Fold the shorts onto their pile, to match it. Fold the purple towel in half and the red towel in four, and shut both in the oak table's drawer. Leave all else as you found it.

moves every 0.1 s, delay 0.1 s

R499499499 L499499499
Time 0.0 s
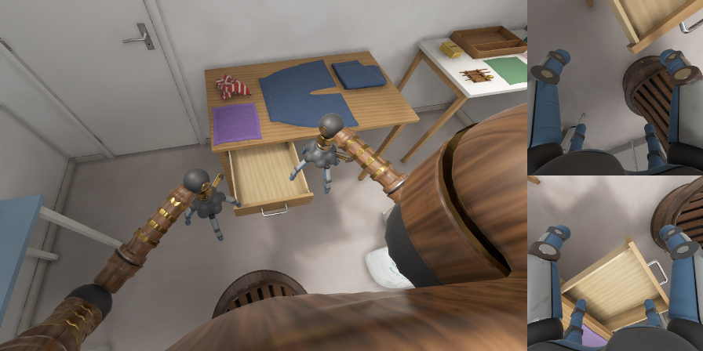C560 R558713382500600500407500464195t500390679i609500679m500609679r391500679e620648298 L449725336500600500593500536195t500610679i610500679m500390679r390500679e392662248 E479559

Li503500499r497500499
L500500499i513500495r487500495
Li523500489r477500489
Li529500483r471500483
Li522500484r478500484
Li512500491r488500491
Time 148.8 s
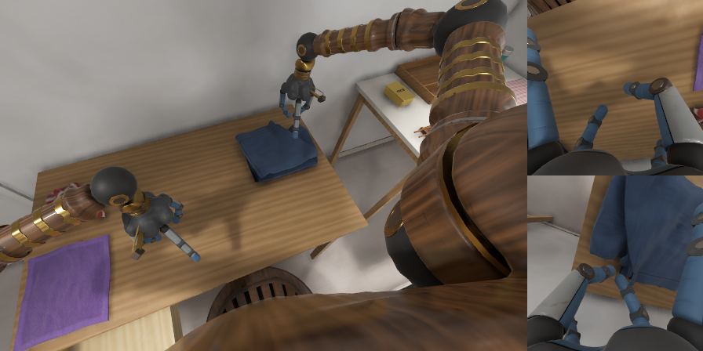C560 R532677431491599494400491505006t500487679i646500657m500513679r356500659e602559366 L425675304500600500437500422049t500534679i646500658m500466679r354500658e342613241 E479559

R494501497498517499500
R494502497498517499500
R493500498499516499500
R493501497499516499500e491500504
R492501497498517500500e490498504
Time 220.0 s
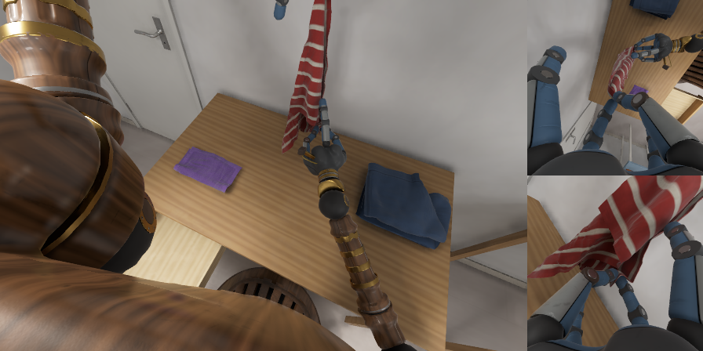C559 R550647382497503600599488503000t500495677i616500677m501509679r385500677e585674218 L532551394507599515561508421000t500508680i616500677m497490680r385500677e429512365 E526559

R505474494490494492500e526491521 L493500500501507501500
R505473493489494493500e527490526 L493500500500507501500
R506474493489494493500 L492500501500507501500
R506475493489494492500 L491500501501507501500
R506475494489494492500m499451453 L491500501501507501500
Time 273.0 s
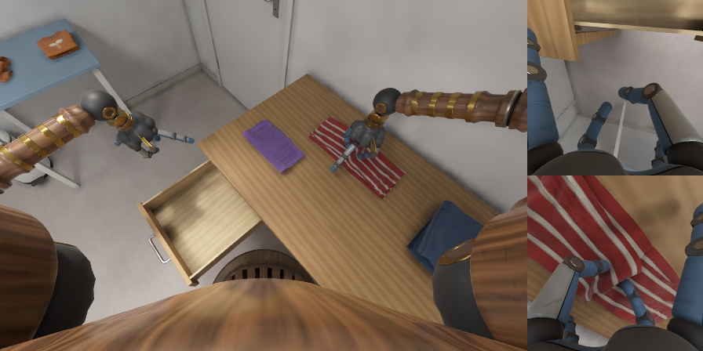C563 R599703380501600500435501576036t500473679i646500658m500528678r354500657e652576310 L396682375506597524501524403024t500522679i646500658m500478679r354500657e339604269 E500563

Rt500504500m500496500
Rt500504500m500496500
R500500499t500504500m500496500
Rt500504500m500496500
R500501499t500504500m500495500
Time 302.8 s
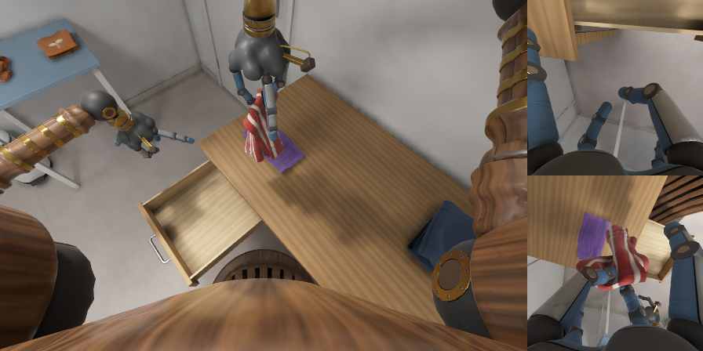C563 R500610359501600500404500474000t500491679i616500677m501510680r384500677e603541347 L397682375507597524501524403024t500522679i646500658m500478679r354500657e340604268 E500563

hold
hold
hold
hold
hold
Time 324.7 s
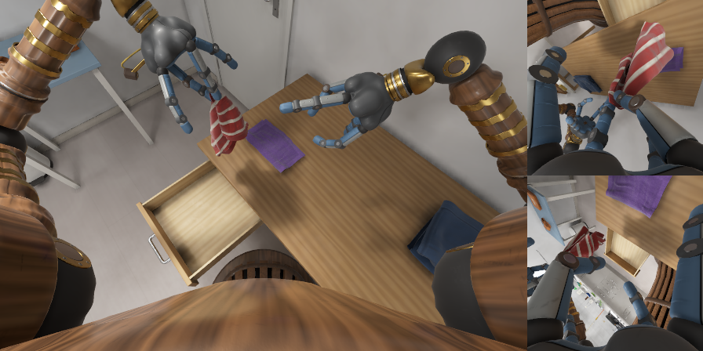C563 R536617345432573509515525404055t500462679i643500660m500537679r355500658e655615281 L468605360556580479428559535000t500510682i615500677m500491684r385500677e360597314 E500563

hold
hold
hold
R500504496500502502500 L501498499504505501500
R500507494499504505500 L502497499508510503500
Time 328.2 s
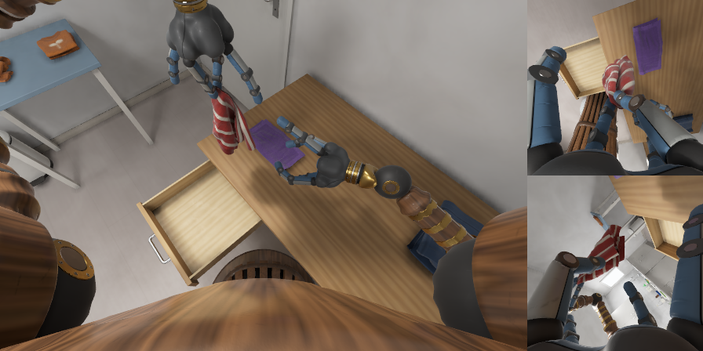C563 R517643338414525544455503411056t500462679i643500660m500537679r354500658e647635229 L471602361503600496537502593000t500509682i615500677m500491684r385500677e372552332 E500563

R491505498499503503500e496504501 L500499498502508502500
R494503499500502502500e499503503 L500499498502506501500
R497501499e500502503
Re500501502 L499499499500501500500
hold
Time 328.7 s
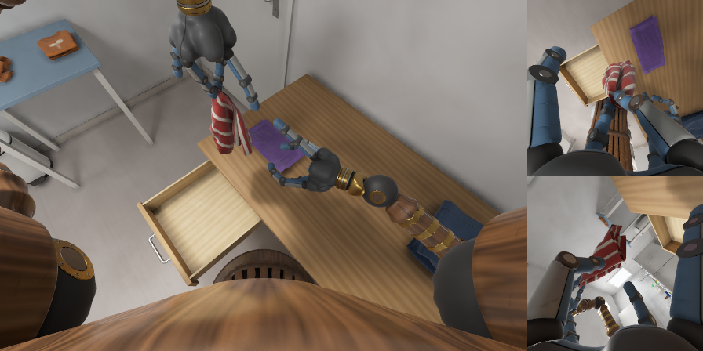C563 R513645338415521548451500413055t500462679i643500660m500537679r354500658e646637229 L471601361500600500549500587000t500509682i615500677m500491684r385500677e372546332 E500563

hold
L500499499
hold
hold
hold
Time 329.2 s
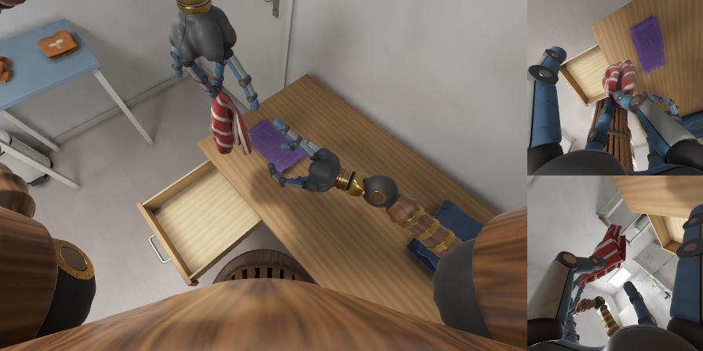C563 R513645337415521548451500413055t500462679i643500660m500537679r354500658e646636229 L471601361499600500549501587000t500509682i615500677m500491684r385500677e373546332 E500563

hold
hold
R499500499
hold
hold
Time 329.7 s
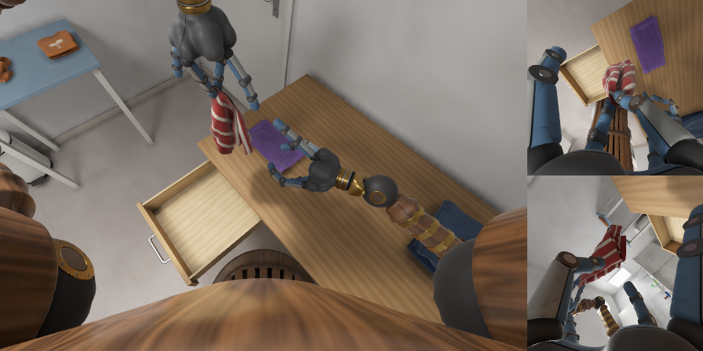C563 R513645337415521548451500413055t500462679i643500660m500537679r354500658e646637229 L471601361499600500549501587000t500509682i615500677m500491684r385500677e373546332 E500563

hold
hold
hold
hold
hold
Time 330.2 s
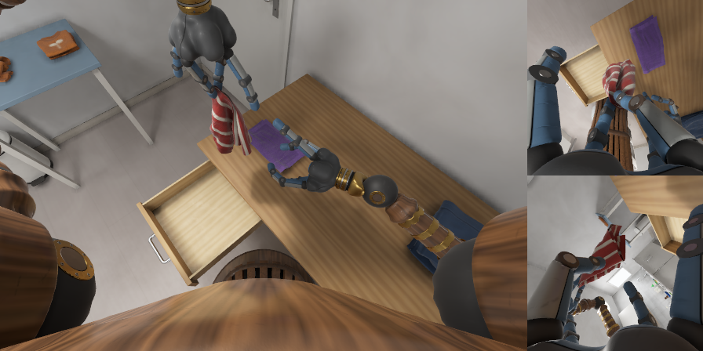C563 R513645337415521548451500413055t500462679i643500660m500537679r354500658e645637229 L471601361499600500549501587000t500509682i615500677m500491684r385500677e373546332 E500563

hold
hold
hold
hold
hold
Re510490512
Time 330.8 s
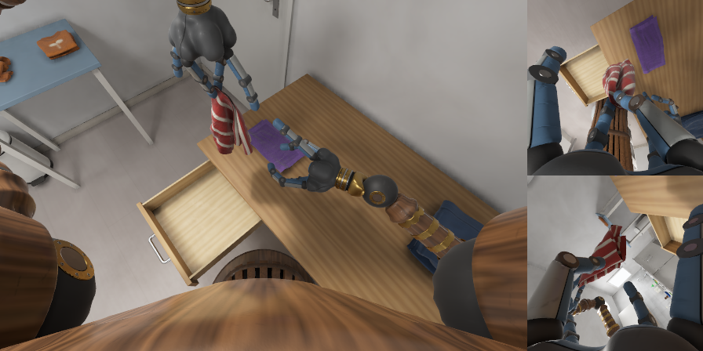C563 R513645337415521548451500413055t500462679i643500660m500537679r354500658e645637229 L471601361499600500549501587000t500509682i615500677m500491684r385500677e373546332 E500563

Re520479522
Re521477525
Re518479523
Re514482521
Re511484518
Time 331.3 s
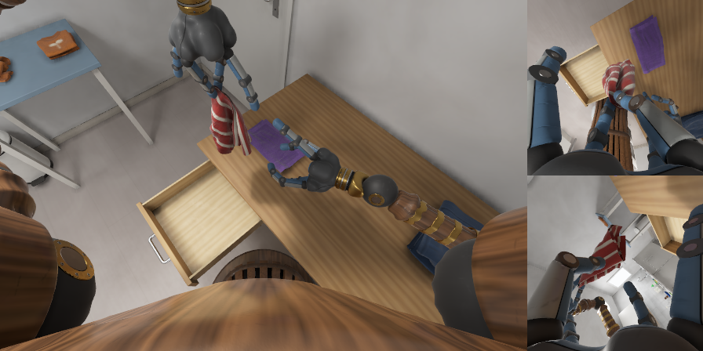C563 R513645337415522548451500413055t500462679i643500660m500537679r354500658e654627238 L471601361499600500549501587000t500509682i615500677m500491684r385500677e372546332 E500563

Re509486516
Re507488515
Re506489514
Re505490512
Re504492511
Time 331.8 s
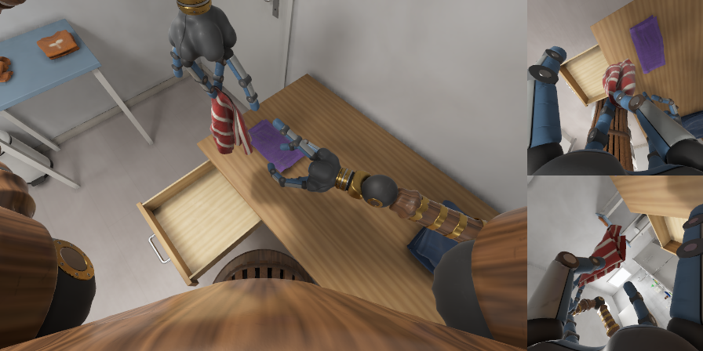C563 R513645337415521548451500413055t500462679i643500660m500537679r354500658e659620246 L471601361499600500549501587000t500509682i615500677m500491684r385500677e372546332 E500563

Re504492511
Re503493510
Re503493510
Re503494509
Re502494509
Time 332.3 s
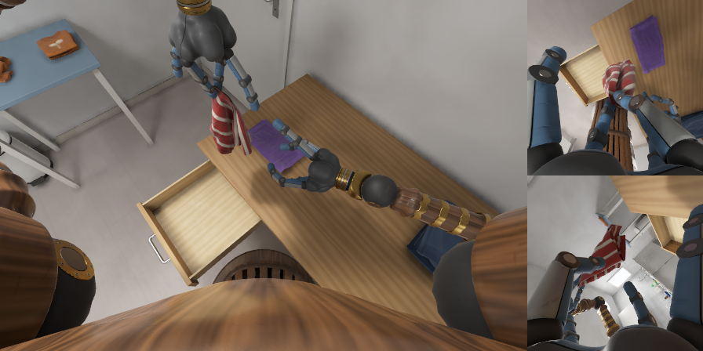C563 R513645337415521548451500413055t500462679i643500660m500537679r354500658e661615250 L471601361499600500549501587000t500509682i615500677m500491684r385500677e372546332 E500563

Re502495508
Re502495508
Re502495508
Re502494508
Re501495508
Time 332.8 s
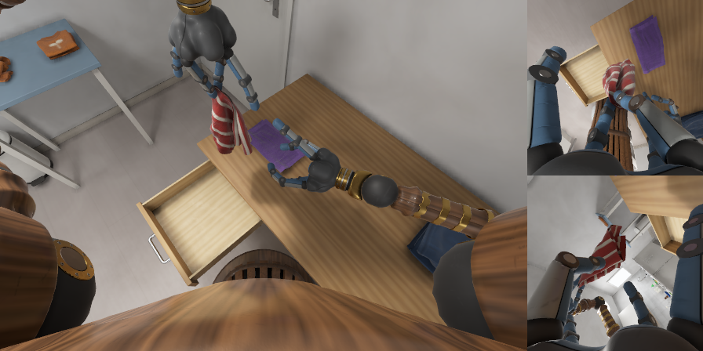C563 R513645337415521548451500413055t500462679i643500660m500537679r354500658e663612254 L471601361499600500549501587000t500509682i615500677m500491684r385500677e372546332 E500563

Re501495508
Re501495508
Re501494508
Re501494509
Re501495509
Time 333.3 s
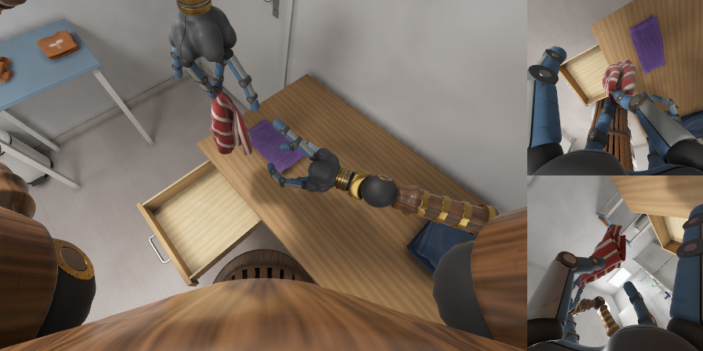C563 R513645337415521548451500413055t500462679i643500660m500537679r354500658e664609257 L471602361499600500549501587000t500509682i615500677m500491684r385500677e372546332 E500563

Re501495509
Re501494509
Re501494508
Re501494509
Re501493510
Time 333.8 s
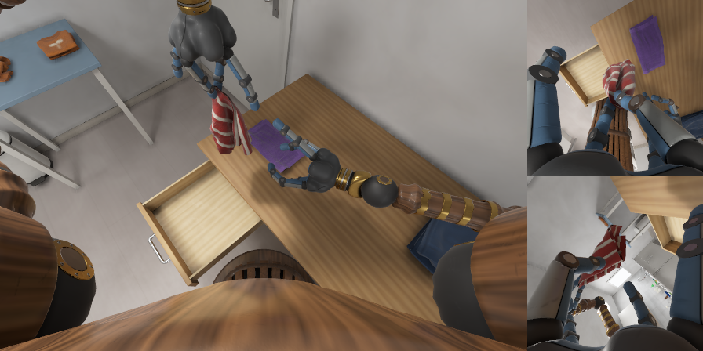C563 R513645337415521548451500413055t500462679i643500660m500537679r354500658e665606260 L471601361499600500549501587000t500509682i615500677m500491684r385500677e372546332 E500563

Re500492512
Re501491512
R499500500500501500500t500496500m500504500e501493511
Rt500490500m500510500e499498508 L499499499501497500500
R498500500500502501500t500486500m500515500 L499499498501493500500e500496499
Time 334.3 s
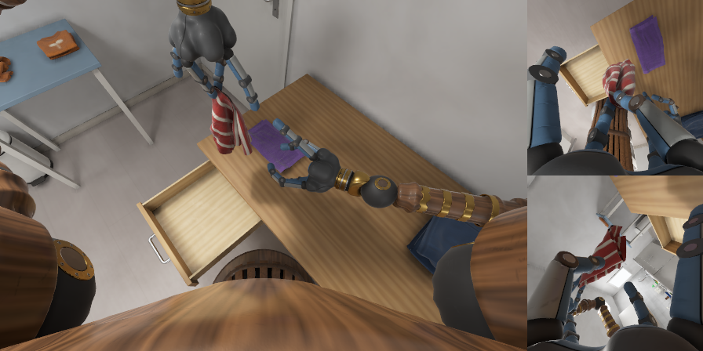C563 R513645337415521548451500413060t500460679i643500660m500539679r354500658e665602265 L471602361499600500549501587000t500509682i615500677m500491684r385500677e372546332 E500563

R497500501501503501500t500487500m500514500 L499499498500490500500
R496500502501504501500 L499499499500488500500
R496501502501504500500t500497500m500504500 L499500499500486500500
R496502503501505500500 L499500499500485500500e500495499
R496501503501505501500 L499499499500484500500
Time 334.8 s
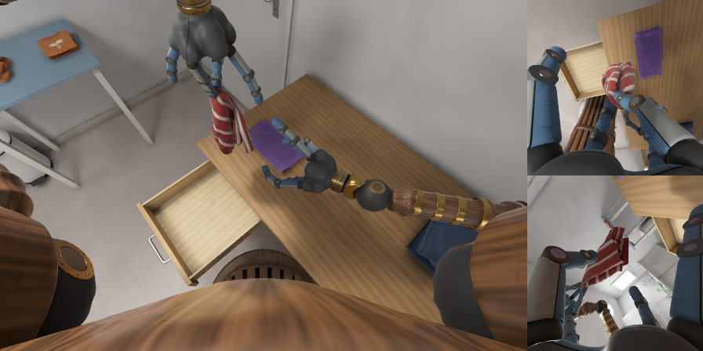C563 R512646339418520554445500416090t500445679i643500660m500555679r354500658e664605266 L471602361499600500528500596000t500509682i615500677m500491684r385500677e372544331 E500563

R496501502501505501500e494512502 L500499499500484500500
R496501502501505501500e494511504 L500499498500485499500
R495501503501505501500 L499499498500485500500
R496501503501505501500 L498499499500485500500e500493498
R496501502501505501500 L499499500501485500500
